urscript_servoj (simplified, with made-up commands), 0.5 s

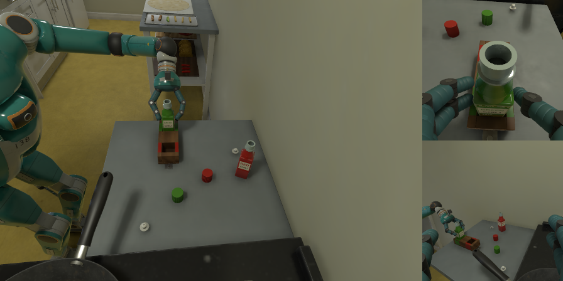R joints 17 58 75 120 -62 80 -100, 353 -413 350, 77 64 -7, 64 -77 -6, 126, tips 0 -75 146, 12 74 147, -12 74 147. L joints 73 56 -33 93 -78 70 -130, 562 84 86, 10 -75 -66, -99 -13 0, 44, tips 0 32 146, 12 -30 147, -12 -30 147. Torso joints 415. Base. Camera 661 -514 594, 6 70 -72, 100 0 9
right: servoj([0.2976, 1.0054, 1.3123, 2.0915, -1.0858, 1.3998, -1.7399])
right: rq_move(0)
right: set_thumb([0.000, -0.075, 0.146])
right: set_index([0.012, 0.074, 0.147])
right: set_middle([-0.012, 0.074, 0.147])
left: servoj([1.2758, 0.9716, -0.5712, 1.6312, -1.3572, 1.2166, -2.2674])
left: rq_move(166)
left: set_thumb([0.000, 0.032, 0.146])
left: set_index([0.012, -0.030, 0.147])
left: set_middle([-0.012, -0.030, 0.147])
set_torso([0.415])
set_base([0.000, 0.000, 0.0000])

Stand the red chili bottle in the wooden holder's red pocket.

right: servoj([0.2975, 1.0055, 1.3131, 2.0918, -1.0854, 1.4001, -1.7395])
left: servoj([1.2882, 1.0668, -0.5212, 1.7122, -1.3457, 1.2138, -2.1295])
left: rq_move(122)
left: set_thumb([0.000, 0.042, 0.146])
left: set_index([0.012, -0.041, 0.147])
left: set_middle([-0.012, -0.040, 0.147])
